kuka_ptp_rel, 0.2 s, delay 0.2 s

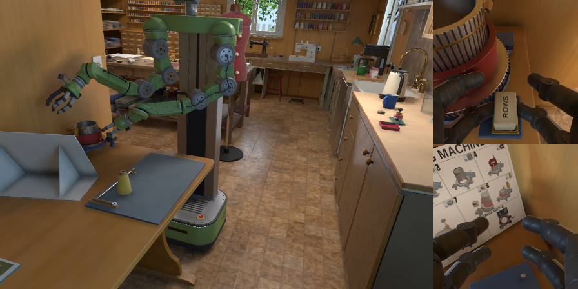R joints 29 -23 79 65 33 -79 101, 604 -443 277, 78 -25 -58, -30 -95 0, 34, tips 19 -25 146, 18 25 146, -18 25 147, -18 -25 146. L joints -51 -9 63 34 58 -55 49, 361 -347 91, 2 -83 -56, -100 -3 1, 44, tips 18 30 147, 18 -30 147, -18 -17 144, -18 17 144. Torso joints 691. Base. Camera 1635 678 706, -87 -27 -40, -32 95 5

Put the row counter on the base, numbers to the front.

R: PTP_REL {A1 -0.03, A2 -0.07, A3 0.04, A4 0.07, A5 -0.03, A6 -0.02, A7 0.03}
L: PTP_REL {A1 0.08, A2 -0.19, A3 0.16, A4 0.12, A5 0.05, A6 -0.13, A7 0.02}
L: GRIP(44.4)
L: SET_middle({middle_x 0.0, middle_y -6.6, middle_z -1.2})
L: SET_ring({ring_x 0.0, ring_y 6.6, ring_z -1.2})
